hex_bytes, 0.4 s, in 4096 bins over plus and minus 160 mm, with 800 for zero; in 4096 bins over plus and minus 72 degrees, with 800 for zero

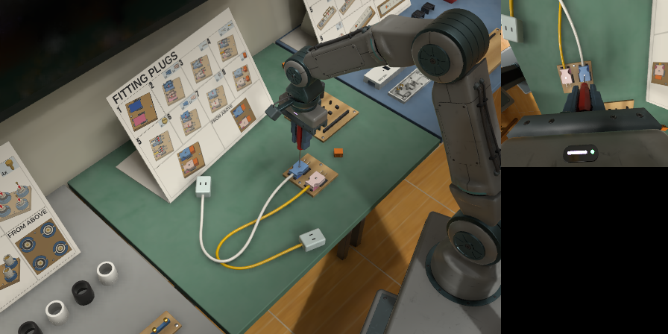R 94 1052 980, 0 100 0, -68 0 73, 20. Base. Camera 1932, -2 76 65, 100 2 0

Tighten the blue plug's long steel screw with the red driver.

7FA80B8158027FD81DDE3800800800
